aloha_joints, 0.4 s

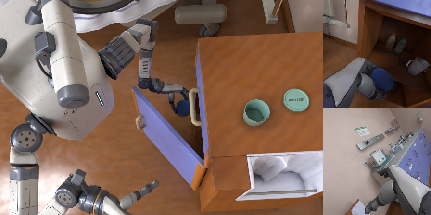R joints 58 48 -29 133 35 -63 116, 480 -72 1061, 50 85 -18, 86 -46 22, 96, tips 15 -12 123, 21 106 124, 4 106 125, -13 107 122, -28 104 102. L joints -31 50 -51 82 110 64 35, 197 359 449, 74 -20 -64, -25 -97 1, 65, tips 15 -4 125, 21 -89 127, 4 -80 126, -12 -83 122, -27 -84 109. Torso joints 372. Camera 556 -119 1882, -28 26 -92, 74 67 -3
[-0.537, 0.876, -0.891, 1.432, 1.924, 1.113, 0.613, 0.68, 0.015, -0.004, 0.125, 0.021, -0.089, 0.127, 0.004, -0.080, 0.126, -0.012, -0.083, 0.122, -0.027, -0.084, 0.109, 1.014, 0.829, -0.502, 2.314, 0.610, -1.108, 2.032, 1.00, 0.015, -0.012, 0.123, 0.021, 0.106, 0.124, 0.004, 0.106, 0.125, -0.013, 0.107, 0.122, -0.028, 0.104, 0.102, 0.372]

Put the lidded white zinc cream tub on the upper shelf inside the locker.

[-0.330, 0.770, -0.774, 1.330, 2.186, 1.023, 0.422, 0.52, 0.015, -0.015, 0.125, 0.021, -0.089, 0.127, 0.004, -0.070, 0.124, -0.012, -0.083, 0.122, -0.027, -0.085, 0.109, 1.015, 0.829, -0.502, 2.313, 0.611, -1.108, 2.031, 1.00, 0.015, -0.012, 0.123, 0.021, 0.106, 0.124, 0.004, 0.106, 0.125, -0.013, 0.107, 0.122, -0.028, 0.104, 0.102, 0.371]
